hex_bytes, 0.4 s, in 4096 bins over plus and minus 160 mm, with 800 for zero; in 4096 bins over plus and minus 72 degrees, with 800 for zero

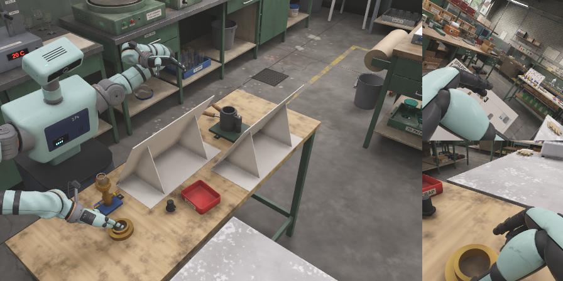R -328 932 764, 35 79 51, 83 0 -56, 54, tips 12 -6 105, 13 84 105, 5 36 63. L -149 609 1176, 39 20 -90, -92 6 -39, 81, tips 13 10 103, 18 -89 104, 3 -89 105. Base. Camera 1000, 0 62 79, 100 0 0

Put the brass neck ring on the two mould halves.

7E6862944800800800551800800800800800800800800800800800800800800800000800800800800800800800800800800800800
